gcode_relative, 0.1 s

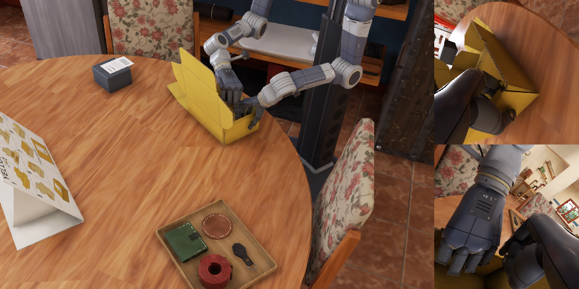R 490 113 124, 19 36 -91, 12 91 39, 0, tips 20 44 80, 17 49 125, 7 44 75, -10 40 67, -22 38 64. L 436 132 42, 31 9 -95, 0 99 10, 3, tips 16 -38 123, 23 -57 124, 5 -56 123, -13 -55 121, -27 -56 108. Base. Camera 1182 1053 1038, -41 -61 -68, -84 54 2

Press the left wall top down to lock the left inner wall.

T1 G91 G1 X2.6 Y6.1 Z-3.3 A-0.1 B-0.2 C-0.5 S0.0
T2 G91 G1 X0.0 Y0.0 Z0.0 A0.0 B0.0 C0.0 S0.0
T2 M100 (thumb) -0.3 3.0 2.5
T2 M100 (index) -0.7 -2.3 1.9
T2 M100 (ring) 0.7 -1.5 1.1
T2 M100 (little) -0.8 -1.0 1.0
